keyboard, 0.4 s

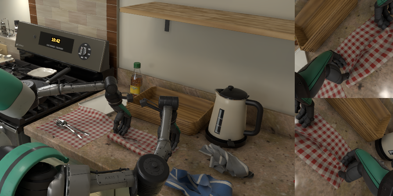R 84 701 1044, -19 93 -33, 37 38 85, 26, tips 15 26 124, 21 67 125, 4 67 125, -13 66 122, -28 68 109. L -91 702 1160, -22 92 -31, -64 -38 -67, 25, tips 15 -26 125, 21 -67 125, 4 -66 125, -13 -66 122, -28 -67 110. Base. Camera 1638, 2 42 91, 100 -4 0

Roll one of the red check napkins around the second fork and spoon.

R> a1 x1 middle 0 -1 0 L> x1 index 0 2 0
